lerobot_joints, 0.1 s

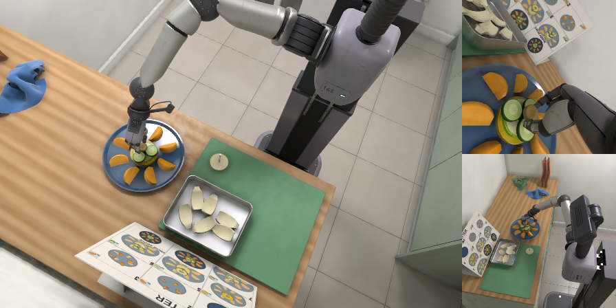R joints 137 64 -6 79 0 -20 -72, 480 -475 68, 2 0 -100, 99 16 2, 15, tips 13 19 105, 13 55 105, 6 37 53, -8 36 48. Torso joints 827. Base. Camera 801 -94 1016, -42 -11 -90, -44 89 10
{"j1.pos": 137.1, "j2.pos": 64.4, "j3.pos": -6.1, "j4.pos": 78.8, "j5.pos": 0.3, "j6.pos": -20.4, "j7.pos": -72.1, "grip.pos": 19, "thumb_x.pos": 12.6, "thumb_y.pos": 18.5, "thumb_z.pos": 104.7, "index_x.pos": 13.0, "index_y.pos": 55.3, "index_z.pos": 105.4, "middle_x.pos": 5.8, "middle_y.pos": 37.4, "middle_z.pos": 52.9, "ring_x.pos": -8.3, "ring_y.pos": 35.5, "ring_z.pos": 47.7, "t1.pos": 826.9, "forward.pos": 0.0, "left.pos": 0.0, "turn_left.pos": 0.0}

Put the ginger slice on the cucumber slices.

{"j1.pos": 136.7, "j2.pos": 64.7, "j3.pos": -5.7, "j4.pos": 78.7, "j5.pos": 0.3, "j6.pos": -20.0, "j7.pos": -72.3, "grip.pos": 0, "thumb_x.pos": 13.2, "thumb_y.pos": 26.6, "thumb_z.pos": 102.6, "index_x.pos": 14.2, "index_y.pos": 46.6, "index_z.pos": 103.2, "middle_x.pos": 5.8, "middle_y.pos": 37.5, "middle_z.pos": 52.9, "ring_x.pos": -8.3, "ring_y.pos": 34.8, "ring_z.pos": 48.2, "t1.pos": 826.9, "forward.pos": 0.0, "left.pos": -0.1, "turn_left.pos": 0.0}
